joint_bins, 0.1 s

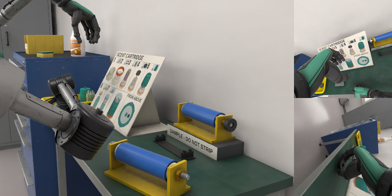R joints 69 8 -71 92 39 -57 -22, 523 176 19, 50 1 -86, 1 100 1, 30, tips 15 24 124, 24 69 125, 6 69 125, -9 40 61, -21 39 55. L joints 107 46 -58 99 73 -93 52, 585 154 324, 0 -18 -98, -100 -1 0, 45, tips 15 -17 124, 21 -77 126, 4 -77 125, -12 -77 122, -27 -79 109. Torso joints 149. Base. Camera 5 -769 342, 67 72 -20, 73 -68 0

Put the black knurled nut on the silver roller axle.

128 128 128 128 128 128 128 40 128 128 128 128 128 128 128 128 128 128 128 128 128 128 127 128 128 128 128 128 128 128 122 128 128 128 128 128 128 128 128 128 128 128 128 128 128 128 128 128 128 128
